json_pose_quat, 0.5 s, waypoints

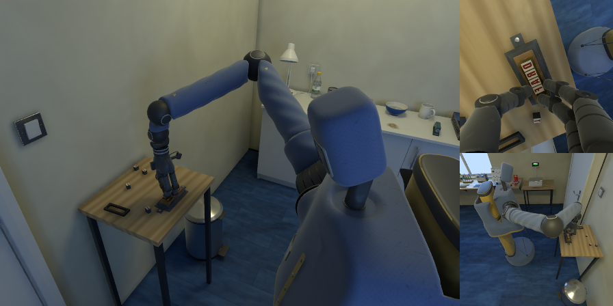R 648 -398 852, -7 8 -99, -75 65 11, 14, tips 0 -19 175, 15 22 178, -15 13 175. Base. Camera 216 491 1658, 16 -83 -54, -98 -21 2
{"arm": {"position": [0.648, -0.398, 0.852], "rotation": [0.014, 0.417, -0.907, -0.052], "gripper": 0.014, "thumb": [0.000, -0.019, 0.175], "index": [0.015, 0.022, 0.178], "middle": [-0.015, 0.013, 0.175]}, "base": [0.000, 0.000, 0.000]}

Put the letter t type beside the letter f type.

{"arm": {"position": [0.650, -0.394, 0.886], "rotation": [-0.012, 0.476, -0.879, -0.018], "gripper": 0.027, "thumb": [0.000, -0.025, 0.177], "index": [0.015, 0.024, 0.178], "middle": [-0.015, 0.024, 0.178]}}
